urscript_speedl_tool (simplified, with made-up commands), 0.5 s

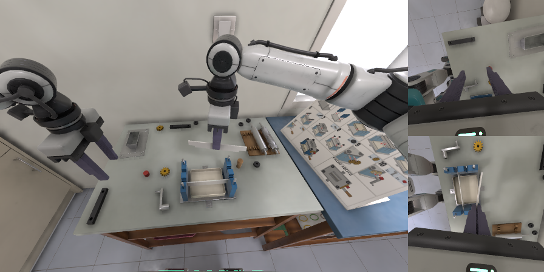R 41 338 289, 0 100 0, 15 0 99, 2. L -291 358 222, 0 100 0, -7 0 100, 60. Base. Head 0 46. Camera 535, 0 72 70, 100 0 0

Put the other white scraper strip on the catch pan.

right: speedl(in_tool([0.046, -0.056, 0.130, -0.01, 0.00, -0.43]), a=5)
right: rq_move(255)
left: speedl(in_tool([0.000, 0.000, 0.000, 0.00, 0.00, 0.00]), a=5)
left: rq_move(136)
set_base([0.000, 0.000, 0.000])
set_head([0.00, 0.00])
